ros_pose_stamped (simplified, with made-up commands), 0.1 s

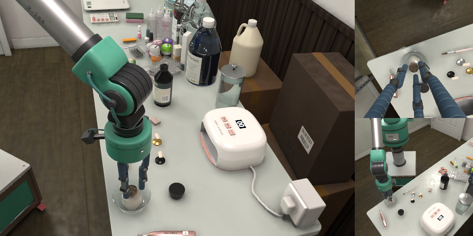R 927 73 76, 0 0 -100, -91 41 0, 37. Camera 1222 -340 746, -31 69 -66, 89 46 6
pose: {position: {x: 0.9265, y: 0.0726, z: 0.0764}, orientation: {x: -0.545, y: 0.839, z: -0.002, w: 0.002}}
gripper: {position: 0.0365}

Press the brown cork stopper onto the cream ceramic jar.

pose: {position: {x: 0.9266, y: 0.0726, z: 0.0789}, orientation: {x: -0.545, y: 0.839, z: -0.002, w: 0.001}}
